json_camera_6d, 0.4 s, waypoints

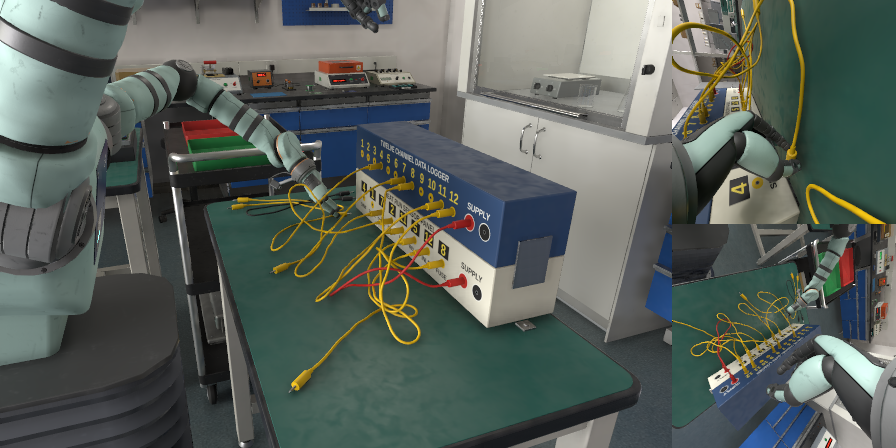R 53 -268 641, 56 82 12, -30 6 95, 9, tips 13 24 104, 13 54 105, 5 37 63. L 1 -25 1196, 62 62 49, -30 -39 87, 8, tips 13 -25 104, 13 -54 105, 6 -36 62. Base. Camera 458, -1 -92 -39
{"right": {"position": [0.053, -0.268, 0.641], "rotation": [-0.769, 0.573, -0.285, -0.304, 0.065, 0.950], "gripper": 0.009, "thumb": [0.013, 0.024, 0.104], "index": [0.013, 0.054, 0.105], "middle": [0.005, 0.037, 0.063]}, "left": {"position": [0.001, -0.025, 1.196], "rotation": [-0.729, 0.682, 0.056, -0.300, -0.392, 0.869], "gripper": 0.008, "thumb": [0.013, -0.025, 0.104], "index": [0.013, -0.054, 0.105], "middle": [0.006, -0.036, 0.062]}, "base": [0.000, 0.000, 0.000]}

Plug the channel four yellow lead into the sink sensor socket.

{"right": {"position": [0.053, -0.268, 0.641], "rotation": [-0.768, 0.573, -0.285, -0.304, 0.065, 0.951], "gripper": 0.009, "thumb": [0.013, 0.024, 0.104], "index": [0.012, 0.055, 0.105], "middle": [0.005, 0.037, 0.063]}, "left": {"position": [0.001, -0.024, 1.197], "rotation": [-0.730, 0.681, 0.057, -0.299, -0.394, 0.869], "gripper": 0.001, "thumb": [0.013, -0.030, 0.104], "index": [0.014, -0.049, 0.105], "middle": [0.006, -0.036, 0.063]}, "base": [0.000, 0.000, 0.000]}
